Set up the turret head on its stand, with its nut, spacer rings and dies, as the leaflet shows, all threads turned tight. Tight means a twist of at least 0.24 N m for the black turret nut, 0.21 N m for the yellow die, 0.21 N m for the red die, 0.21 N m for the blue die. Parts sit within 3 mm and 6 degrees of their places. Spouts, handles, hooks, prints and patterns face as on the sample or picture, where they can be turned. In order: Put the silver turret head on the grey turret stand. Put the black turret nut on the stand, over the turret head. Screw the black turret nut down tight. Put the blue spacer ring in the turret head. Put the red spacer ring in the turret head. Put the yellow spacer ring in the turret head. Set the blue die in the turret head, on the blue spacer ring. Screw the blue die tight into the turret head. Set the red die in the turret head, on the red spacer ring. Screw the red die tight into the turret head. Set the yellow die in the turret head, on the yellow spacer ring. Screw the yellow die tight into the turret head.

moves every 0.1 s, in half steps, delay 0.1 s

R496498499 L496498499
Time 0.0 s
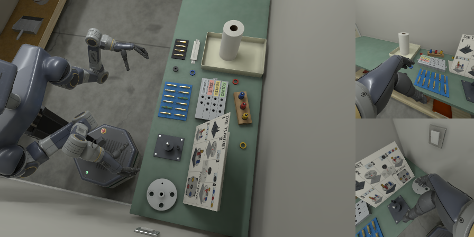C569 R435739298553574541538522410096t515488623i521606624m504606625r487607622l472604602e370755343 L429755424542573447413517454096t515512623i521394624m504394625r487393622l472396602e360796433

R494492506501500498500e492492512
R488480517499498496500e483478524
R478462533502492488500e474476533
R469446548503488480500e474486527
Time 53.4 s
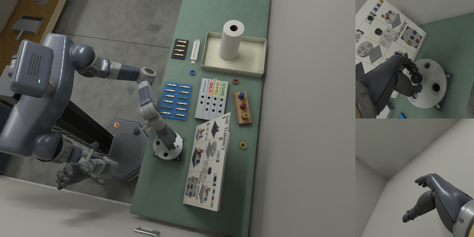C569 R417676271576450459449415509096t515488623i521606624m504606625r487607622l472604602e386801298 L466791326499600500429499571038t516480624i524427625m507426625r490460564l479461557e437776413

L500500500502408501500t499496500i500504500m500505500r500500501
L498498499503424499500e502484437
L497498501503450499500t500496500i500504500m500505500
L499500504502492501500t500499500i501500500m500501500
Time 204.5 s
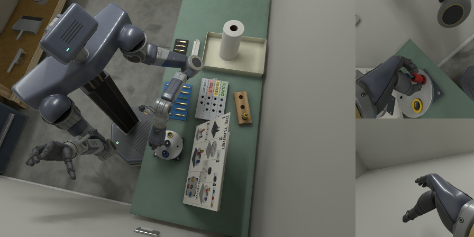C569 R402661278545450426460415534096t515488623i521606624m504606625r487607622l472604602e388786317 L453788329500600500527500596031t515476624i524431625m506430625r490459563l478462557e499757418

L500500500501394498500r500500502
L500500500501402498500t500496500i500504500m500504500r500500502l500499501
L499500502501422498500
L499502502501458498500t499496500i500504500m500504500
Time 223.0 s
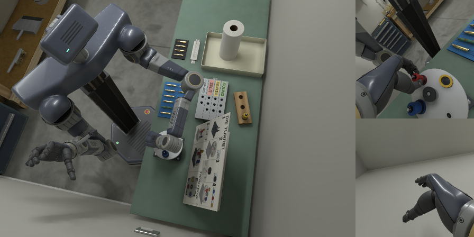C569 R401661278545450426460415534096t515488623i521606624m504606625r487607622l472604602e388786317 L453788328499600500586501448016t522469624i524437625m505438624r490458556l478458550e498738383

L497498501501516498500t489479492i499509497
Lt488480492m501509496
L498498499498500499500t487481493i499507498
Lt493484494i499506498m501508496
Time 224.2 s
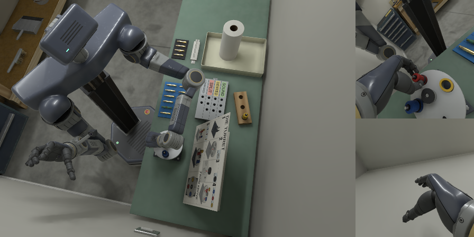C569 R401662278545450426460415534096t515488623i521606624m504606625r487607622l472604602e388786317 L453788328500600500597500475026t522473624i524433625m505433625r490457556l478458551e501740390

L499498502500464500500t495495500i500509500m501504500r500502508
L497500501500484500500i500505500
Lt499496500i500506500m500505500
L500500500500502500500t500501500i499500500m500505500
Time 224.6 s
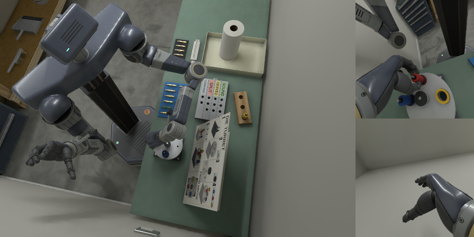C569 R401661278545450426460415534096t515488623i521606624m504606625r487607622l472604602e388786317 L453788329500600500600500506022t515472624i524436625m506435625r490460566l479461559e504743398

Lt500497499i499502499m500501499
L499500502498500499500t502480494i498509497m500508496r500500498l500499498
Lt504465486i498517494m499514493r500500497l501500497
L499498502500502500500t505459480i497521492m499519491r500500497l501500497
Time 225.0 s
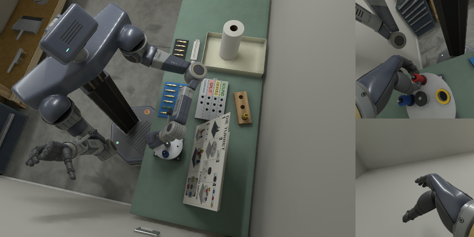C569 R401661278545450426460415534096t515488623i521606624m504606625r487607622l472604602e388786317 L453788329500600500600500506020t515471624i523437625m506436625r490460566l479461559e504743398

L497498501500512500500r500500497l501500497
L497498501500526500500i496521492m500519491r500500497e496488475
L497498501500542500500t503465484i497519493m500517492r500500497l500500498
L496498501500556500500i498520492r500500497l500500498
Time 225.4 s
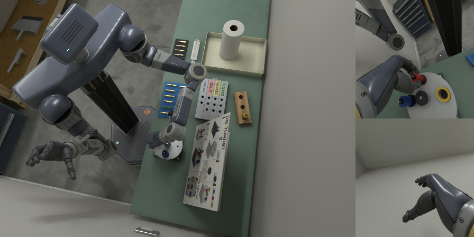C569 R402661278545450426460415534096t515488623i521606624m504606625r487607622l472604602e388786317 L453788329500600500600500496017t517469624i523437625m505437625r490460561l479461555e503742396

L496498501500564500500t499467485m501515493l500499498
L496498501500568500500t496470487i498518493m501513494r500499497l500499498e474476434
L496498501501558498500t492472488i497517494m501510495l500499498
L497498501501544498500t489474489i498516494m501508496
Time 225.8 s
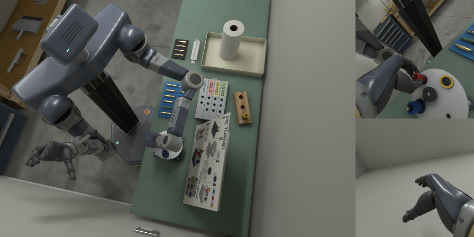C569 R402662278545450426460415534096t515488623i521606624m504606625r487607622l472604602e388786317 L453788328500600500588500452016t524469624i524437625m505440624r490460558l479460553e499738383

L497498501500526500500t486476490r500499499l500499499
L497498501500510500500t485476491i498515495m501507497
Lt484477491r500498499l500499499
Lt483477491
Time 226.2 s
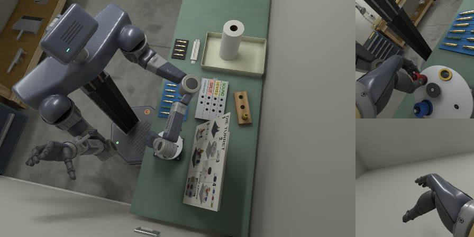C569 R402661278545450426460415534096t515488623i521606624m504606625r487607622l472604602e388786317 L453788328500600500576500435015t525468624i524437625m505440624r490459557l478459551e496737378

Lt489479492i498513496m501506497
L497498501500498500500t494491498i499506499m501503499
L497498501500496500500t501500500i500499500m500499500r500501500l500500501
L496498501501490498500t500502500i500498500m500498500
L497500501501484498500t499502500i500497500m500497500
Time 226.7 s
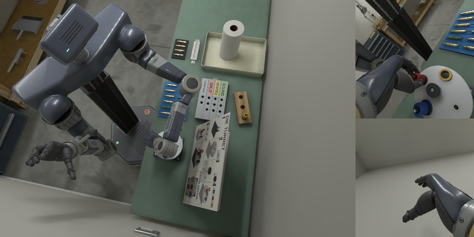C569 R401661278545450426460415534096t515488623i521606624m504606625r487607622l472604602e388786317 L453788328499600500577501436017t526470624i524436626m505439625r490458556l478458551e496737379

L499498502500486500500t499503500i500497500m500496500
L499494502498490499500t495506500i500495500m500494501r500501503l500500501
L499484502498488499500t491506500m501494501r500501504l501502505e509488510
L499476502500482500500t492503500r499499505l501501503
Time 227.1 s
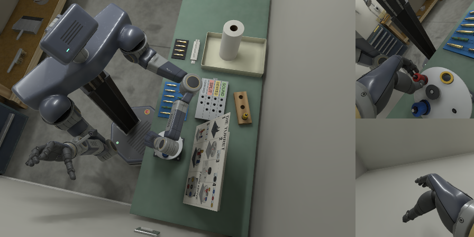C569 R401661278545450426460415534096t515488623i521606624m504606625r487607622l472604602e388786317 L452787328500600500583500444026t525474624i524432626m505435625r490459557l478458552e497738381

L499470502500476500500t495500500r500501506l501503504
L499464502500472500500t497499500m501499500l501502503
L499468504500476500500r500501503
L499478504500484500500t499500500r500500502
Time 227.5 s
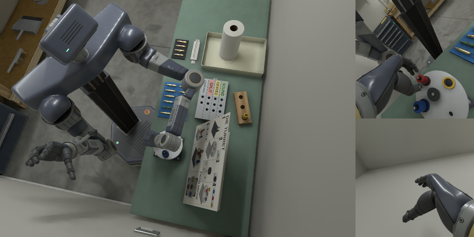C569 R401661278545450426460415534096t515488623i521606624m504606625r487607622l472604602e388786317 L452781328500600500591500459032t516477624i524429626m506431625r490460564l479462557e500735384

L499488502500490500500l500499501
hold
Ll500499501
Ll500500501
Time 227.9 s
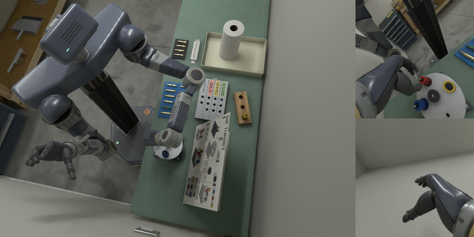C569 R401661278545450426460415534096t515488623i521606624m504606625r487607622l472604602e388786317 L452778328500600500595500467032t515476624i524429626m506430625r490460566l479461559e501735386

L499498502t500501500m500498500
L504492508498498499500t500504500i500497500m500496500
L511482517499496497500m500496500
L525480532496486494500e522490546
L539482547491476490500e532488574
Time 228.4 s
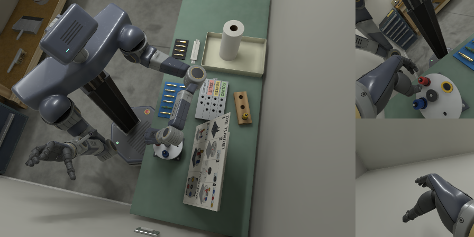C569 R401661278545450426460415534096t515488623i521606624m504606625r487607622l472604602e388786317 L454776330502600499595498470038t515480624i524427626m507426625r490460566l479461559e502734388

L548486557489472488500e531490593
L553490562487470487500
L554496565487468489500
L554498565487468489500
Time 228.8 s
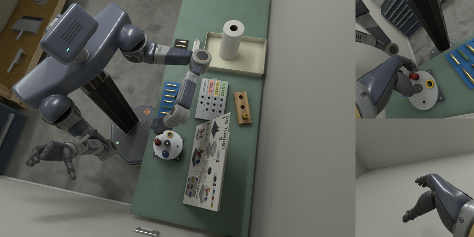C569 R402661278545450426460415534096t515488623i521606624m504606625r487607622l472604602e388786317 L466773342512599492599487493039t515480624i524426626m507426625r490460566l479461559e509732408

L556498564486468491500e494506616
L558500564486466493500e482508621
L560500567487466494500e470516619
L560500565487466495500e458522610
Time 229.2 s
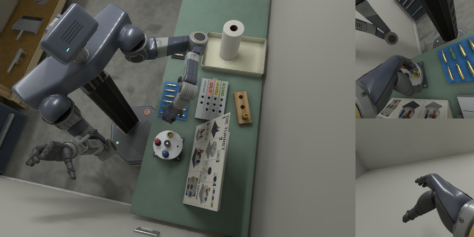C569 R402661278545450426460415534096t515488623i521606624m504606625r487607622l472604602e388786317 L479773356521597485596482520039t515480624i524426626m507426625r490460566l479461559e507735435

L566502561486466497500e449524599
L570502556487466500500e446526583
L577504547489466501500e450524565
L584506539489466502500e458518549
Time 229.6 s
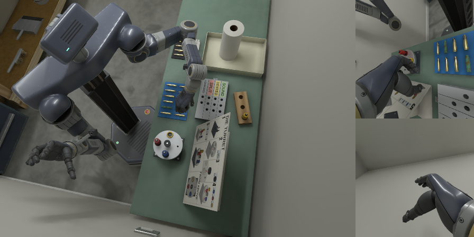C569 R402661278545450426460415534096t515488623i521606624m504606625r487607622l472604602e388786317 L495773369527595482587484546039t515480624i524426626m507426625r490460566l479461559e496741458

L587506530490466505500e471516530
L590506520491466508500e485512512
L590508510492466510500e499508497
L591510499494466511500e509504486
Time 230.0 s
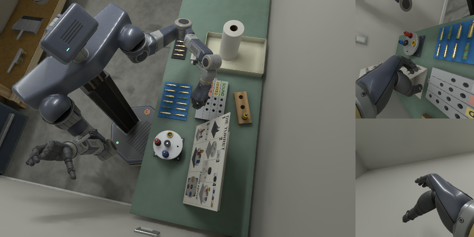C569 R402661278545450426460415534096t515488623i521606624m504606625r487607622l472604602e388786317 L515775376527595482572493569039t515480624i524426626m507426625r490460566l479461559e489744465

L590510491496466511500e519500475
L587512486498466512500e526496467
L584512482500466513500e532490462
L583510480502466513500
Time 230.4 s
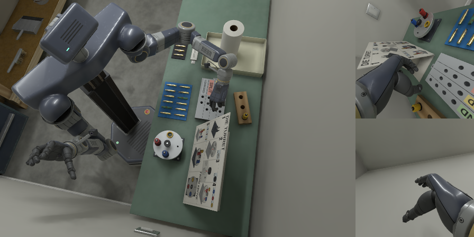C569 R402661278545450426460415534096t515488623i521606624m504606625r487607622l472604602e388786317 L535778374521597485552502585039t515480624i524426626m507426625r490460566l479461559e492744460

L583508480501466515500
L583510480503466516500
L581512479506468515500
L579514480508468513500e536470432
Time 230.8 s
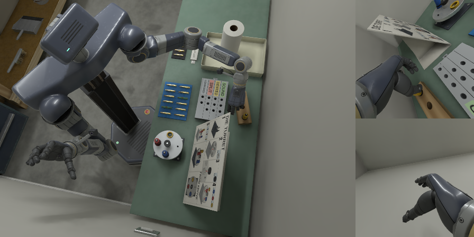C569 R402661278545450426460415534096t515488623i521606624m504606625r487607622l472604602e388786317 L554781370511599491528505596039t515480624i524426626m507426625r490460566l479461559e500742449

L572518482508470513500e531470428
L565520482506472513500e525476422
L547522486506478508500
L526518492505486504500
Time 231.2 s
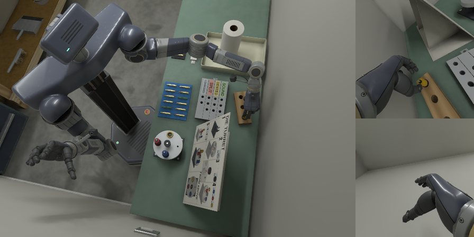C569 R402661278545450426460415534096t515488623i521606624m504606625r487607622l472604602e388786317 L570786367501600498506502600039t515480624i524426626m507426625r490460566l479461559e507736433

L510512497
hold
L497498501
hold
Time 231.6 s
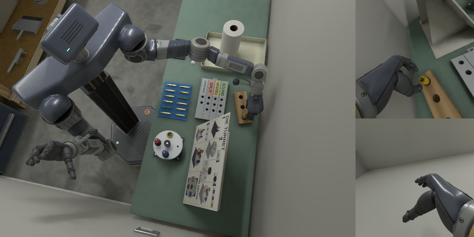C569 R402661278545450426460415534096t515488623i521606624m504606625r487607622l472604602e388786317 L572789366500600500502500600039t515480624i524426626m507426625r490460566l479461559e508735428

Lt500498500i500502500m500502500
L496506499t500496499i499504499
L496518499t500499500i500502500m500501500
L496532499t500497500i500503500m500502500
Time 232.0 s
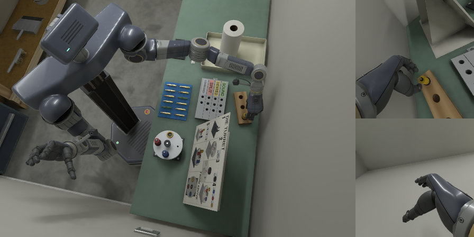C569 R402661278545450426460415534096t515488623i521606624m504606625r487607622l472604602e388786317 L572790366500600500502500600035t515478624i524429625m506427625r490460566l479461559e508735427

L496542499t500492499i500504499m500504499r500499498l500499498
L496538499t500500501i500499500m500501500r499500500l500499500
L496526501t500501500i500502500m500501500r500500501l500500501
L496516501t500498500i500504500m500504500
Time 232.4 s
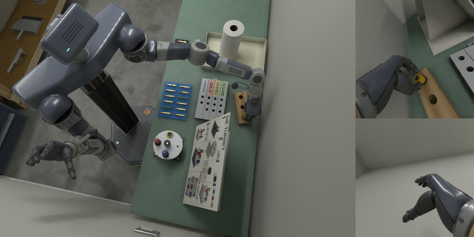C569 R402661278545450426460415534096t515488623i521606624m504606625r487607622l472604602e388786317 L572799366500600500502500600030t515475624i524431625m506430625r490460565l478460559e507739425

L496512499i500505500m500505500
L496506499500498500500t500496500i500504500m500505500
Lt500497500m500504500
L497498501t500491498i499505499m500504499r500500499l501500499
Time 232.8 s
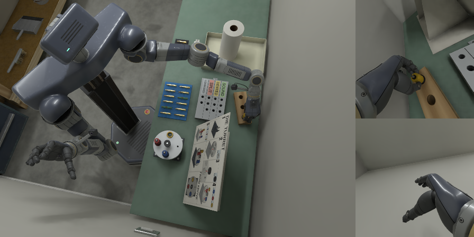C569 R402661278545450426460415534096t515488623i521606624m504606625r487607622l472604602e388786317 L572801366500600500501500600023t515473624i524435626m506435625r490460566l478461560e507740424

Lt502476492i498512496m499510495r500500497l501500497
Lt504467486i497517494m499515493
Lt503472489i498515495m499513494r500500497l501500497
Lt503474490i498515495r500500497l501500497
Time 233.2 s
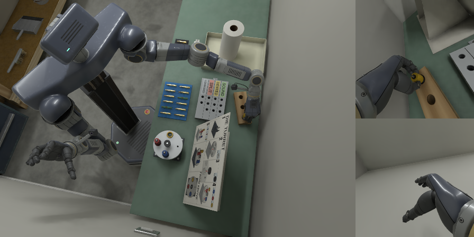C569 R402661278545450426460415534096t515488623i521606624m504606625r487607622l472604602e388786317 L572801366500600500501500600018t515469623i523436625m506436624r491460564l479461557e507741424

Lt503476491i498514495m500512495
Lt502480493i498512496m500510496r500500497l500500498
Lt502482494i498511497m500509497r499500497l500500498
Lt501484495i498510497m500508497l500500498
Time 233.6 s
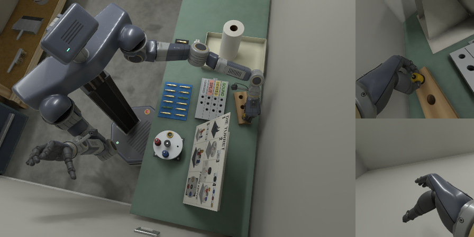C569 R402661278545450426460415534096t515488623i521606624m504606625r487607622l472604602e388786317 L572801366500600500501500600018t515470624i524437625m506436625r491460560l479461554e507741424

L494496500t501486496i498509498m500507498r500499498l500499498
Lt501487497r500499498
Lt501488497i499508498m500506498l500499499
Lt501489497i499507498m500505498r500499499l500499499
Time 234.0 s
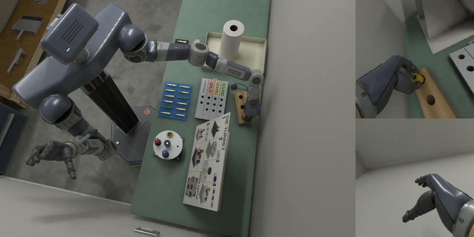C569 R402661278545450426460415534096t515488623i521606624m504606625r487607622l472604602e388786317 L572801366500600500501500600019t515471624i523437626m506437625r490459557l479460552e507741425

Lt501490497i499505498m500504498
L496494499t501492498i499505498m500503499r500499499l500499499
L496480501r499499499
L495460502501500498500t501489497i499506498m500505498r499498499
L486434504498496495500t502487496i499507498e500482549
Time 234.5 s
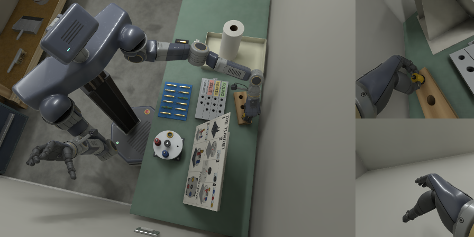C569 R402661278545450426460415534096t515488623i521606624m504606625r487607622l472604602e388786317 L572800365500600500501500600020t515471624i524437625m506436625r490458556l478459551e507740425

L475418506493492489500t502486496m500506498
L460422512493488485500t502486496i499508498
L449430514491486484500t501486496
L436432514489486483500
